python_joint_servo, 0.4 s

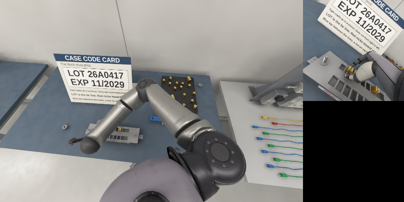R joints 81 -3 68 104 -139 -98 150, 391 141 47, 19 18 -97, 85 -52 6, 11, tips 12 23 105, 13 56 106, 6 37 58, -8 34 53. Torso joints 838. Base. Head -25 59. Camera 112 -28 644, 46 -21 -86, -42 -91 0
arm.servo_j([1.413, -0.052, 1.189, 1.816, -2.421, -1.718, 2.624])
arm.gripper.move(0.011)
arm.move_thumb(0.012, 0.023, 0.105)
arm.move_index(0.013, 0.056, 0.106)
arm.move_middle(0.006, 0.037, 0.058)
arm.move_ring(-0.008, 0.034, 0.053)
torso.move(0.838)
base.move(0.000, 0.000, 0.000)
head.move(-0.429, 1.037)

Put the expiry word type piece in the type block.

arm.servo_j([1.426, -0.046, 1.200, 1.830, -2.410, -1.726, 2.620])
arm.move_index(0.012, 0.057, 0.106)
arm.move_middle(0.005, 0.037, 0.061)
arm.move_ring(-0.008, 0.034, 0.055)
